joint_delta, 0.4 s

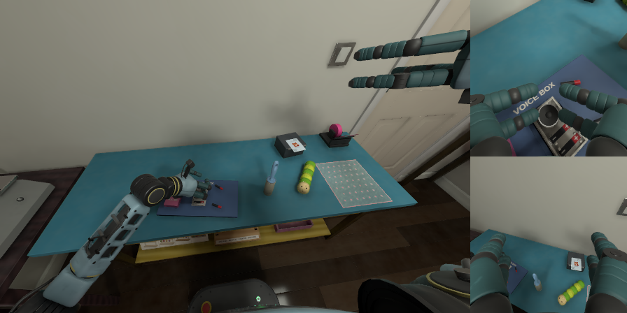R joints 25 69 42 136 -85 87 -65, 383 -291 477, 87 36 -33, 37 -93 -4, 112, tips 19 -66 131, 19 66 131, -19 66 131, -19 -66 131. L joints 13 32 -30 119 41 -62 84, 490 63 53, 50 -55 -67, -74 -67 0, 22, tips 19 19 109, 19 -19 109, -19 -20 109, -19 20 109. Torso joints 545. Base. Camera 131 -11 558, 68 -9 -73, -13 -99 0

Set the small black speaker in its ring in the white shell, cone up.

L492499498490502512494501t500500500i500500500m500503499r500496498
